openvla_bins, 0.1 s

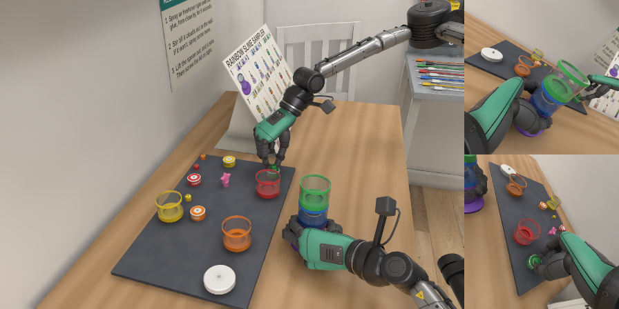R 101 23 928, 4 85 52, -90 26 -35, 3, tips 16 33 125, 16 59 126, 6 44 67, -10 42 59, -21 41 53. L 155 137 749, -1 -18 98, 100 -6 -1, 39, tips 15 -16 124, 24 -68 125, 6 -73 125, -10 -44 55, -22 -42 51. Base. Camera 558, -4 -85 -53

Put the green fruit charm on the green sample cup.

128 128 128 128 128 128 0 128 125 129 128 130 129 128 128 128 128 128 128 128 128 128 128 128 128 128 128 128 65 128 128 128 128 128 128 128 128 128 128 128 128 128 128 128 128 128 128
